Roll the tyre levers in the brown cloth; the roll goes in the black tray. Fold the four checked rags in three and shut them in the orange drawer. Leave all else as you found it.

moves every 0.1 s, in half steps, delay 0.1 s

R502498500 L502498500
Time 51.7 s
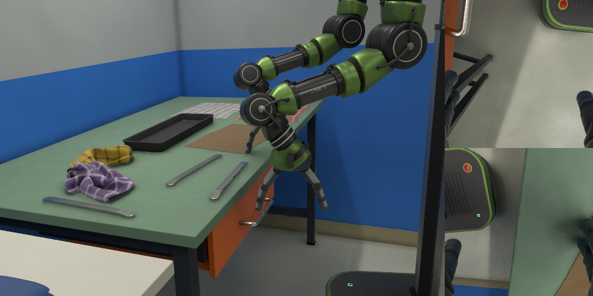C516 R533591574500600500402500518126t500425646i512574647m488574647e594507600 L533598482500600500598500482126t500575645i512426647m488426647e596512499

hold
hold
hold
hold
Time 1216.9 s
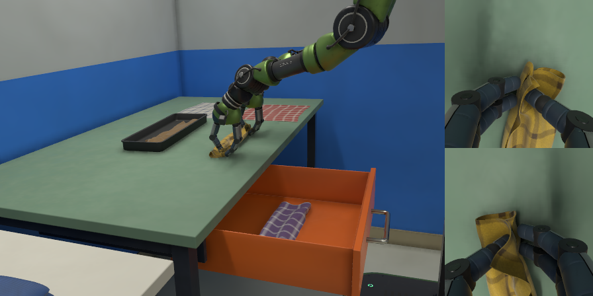C516 R520591631493600503589508455002t500487645i512506647m488505647e617502607 L497591572493600502405493529003t500513646i512494647m488492647e581502518

L499504498
R501506502
L499504498
L499504498
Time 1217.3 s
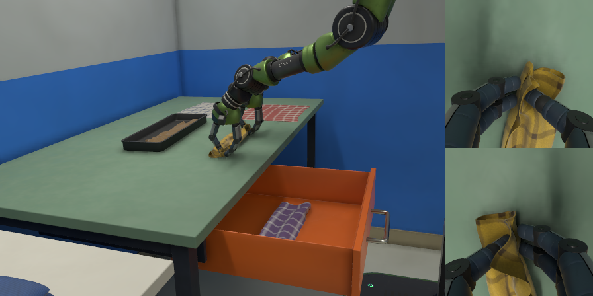C516 R519591631493600503589508455002t500487645i512506647m488505647e617502607 L497591572493600502405493529003t500513646i512494647m488492647e581502518

R503506501
L499506498
R501506502 L499504498
L499504498
L499504498
R501506502 L497506499
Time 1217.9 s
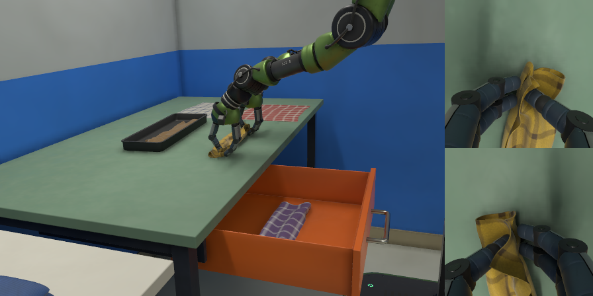C516 R519591631493600503589508455002t500487645i512506647m488505647e616502607 L496591572493600502405493529003t500513646i512494647m488492647e580502518

hold
L499504498
R501506502 L499504498
hold
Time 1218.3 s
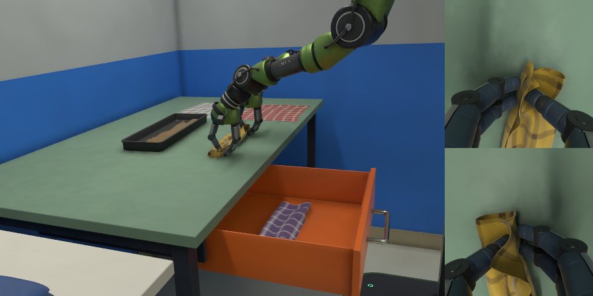C516 R519591631493600503589508455002t500487645i512506647m488505647e616502607 L496591572493600502405493529003t500513646i512494647m488492647e580501518

hold
R501506502 L499504498
L499504498
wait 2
R503498501500502500500 L499498498501500502500
R504490500502502504500 L501490497502500504500
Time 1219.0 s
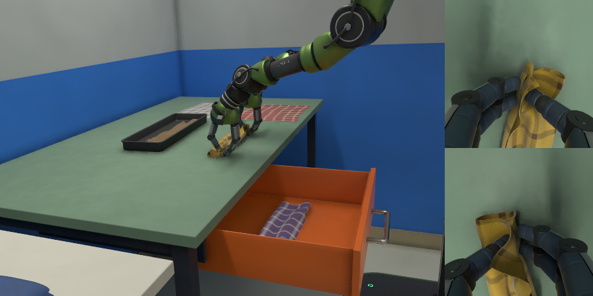C516 R518591632493600503589508455002t500487645i512506647m488505647e615501608 L496591573493600502405493529003t500513646i512494647m488492647e579501519

R504476500503502507500 L503476497503502507500
R506460500505500513500 L505462496507502512500
R512450497508500519500 L509452494510500520500
R516446496510500524500 L512448493511500526500
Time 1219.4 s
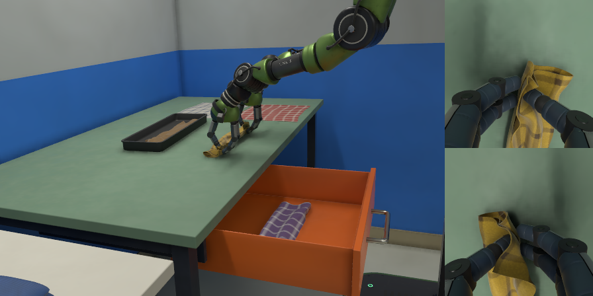C516 R518588632490599505588511454000t500488645i512506647m488505647e619503607 L495588573490599504405489530001t500512645i512495647m488493647e583503516

R513454495510500524500 L513456495510500524500
R509466496508500520500 L511466495508500519500
R506482498 L506482498505500511500
hold
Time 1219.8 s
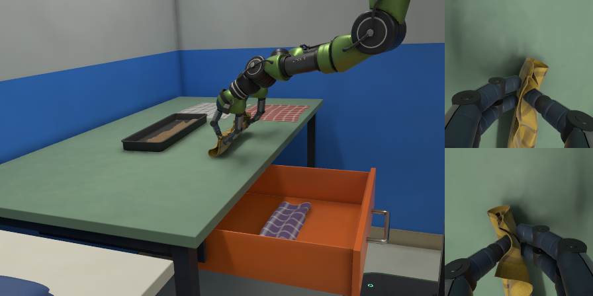C516 R520580631477597510586524455000t500489645i512505647m488505647e629505605 L497580572477597510407475529001t500512645i512495647m488493647e591505510

hold
hold
R502498499
hold
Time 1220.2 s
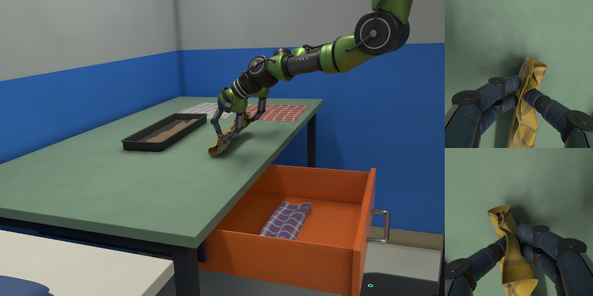C516 R520580631475596510585527456000t500489645i512505647m488505647e631505604 L497580572475596510408473528001t500512645i512495647m488493647e592505510

B500502500
B499510500
L501498497 B498522500
B498534500
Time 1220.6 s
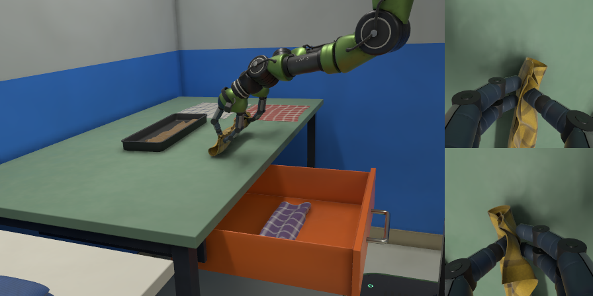C516 R520580630475596510585527455000t500489645i512505647m488505647e630505603 L497579571475596510408473528001t500512645i512495647m488493647e592505508

B497544500
B496553500
B495559500
B495563500
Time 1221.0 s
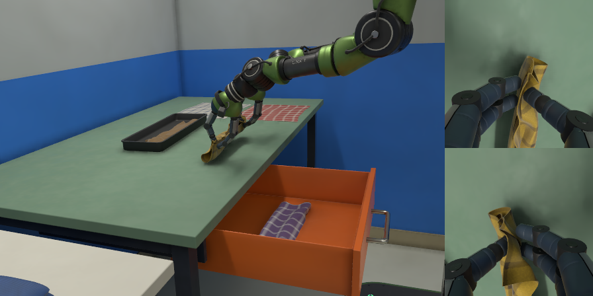C516 R514580613475596510585527455000t500489645i512505647m488505647e625505586 L491579554475596510408473528001t500512645i512495647m488493647e586505491

B495564500
B496564500
B496561500
B496556500
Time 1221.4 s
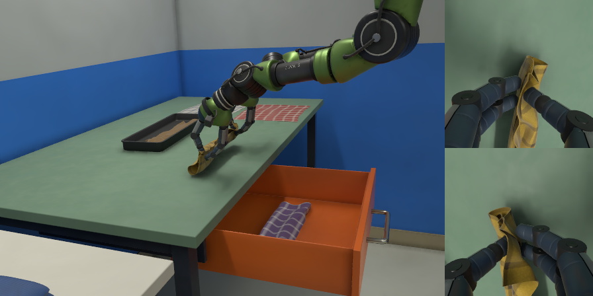C516 R505579584475596511585527456000t500489645i512505647m488505647e615505554 L482579525475596510408473528001t500512645i512495647m488493647e576505459

B496549500
B497541500
B498530500
B499519500
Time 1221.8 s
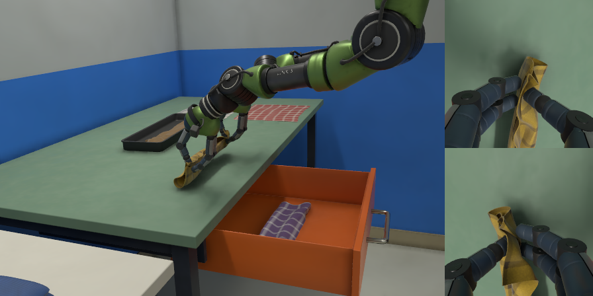C516 R499579566475596511585527456000t500489645i512505647m488505647e610505540 L476579507475596511408473528001t500512645i512495647m488493647e572505445

hold
hold
hold
hold
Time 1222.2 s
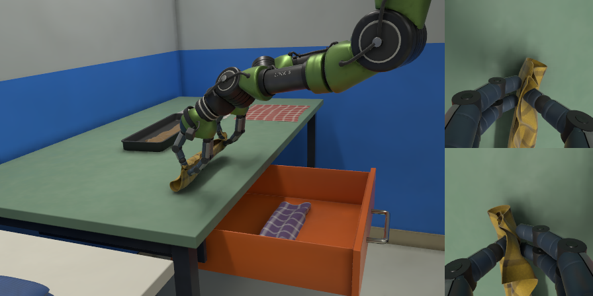C516 R498580562475596511585527456000t500489645i512505647m488505647e609505535 L475579503475596511408473528001t500512645i512495647m488493647e570505441

hold
hold
hold
hold
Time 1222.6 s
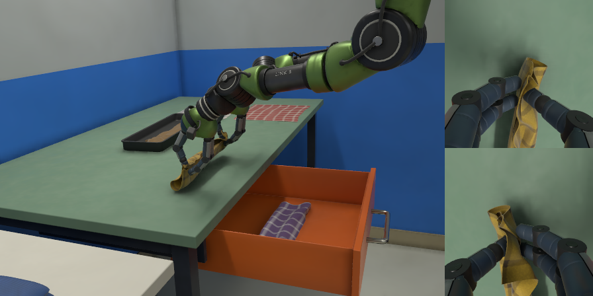C516 R498580562475596510585527455000t500489645i512505647m488505647e609505536 L475579503475596510408473528001t500512645i512495647m488493647e570505441

hold
R503498501 L503498501
R507496497501500502500 L507496497501500502500
R516494491 L516494491
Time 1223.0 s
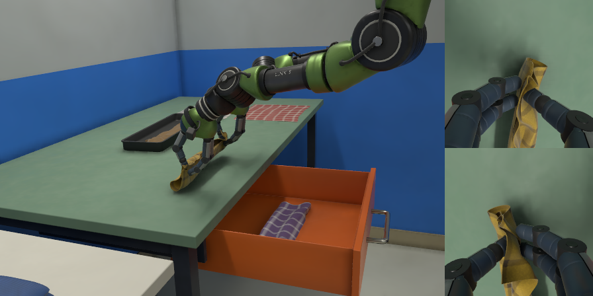C516 R498580562475596510585527455000t500489645i512505647m488505647e609505536 L475579503475596510408473528001t500512645i512495647m488493647e570505441

R531492485502500506500 L531492485502500506500
R545488477504500509500 L544488480504500509500
R563482470505500513500 L562484472505500513500
R577480462506500515500 L577480466506500515500
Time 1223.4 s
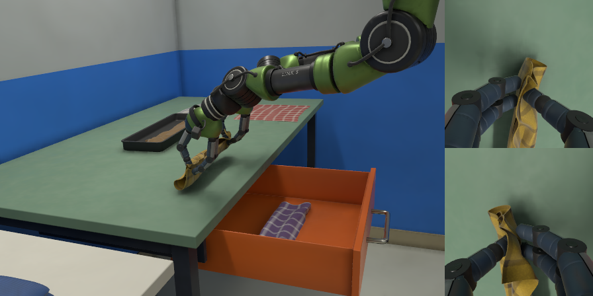C516 R501579560473596511585529456000t500489645i512505647m488505647e614506535 L478579501473596511409471528001t500512645i512495647m488493647e574506437

R589482459505500513500 L588482462505500513500
R595488457505500511500 L594488460505500511500
R597494458 L596494459503500507500
R597500458502500506500 L596500459502500506500
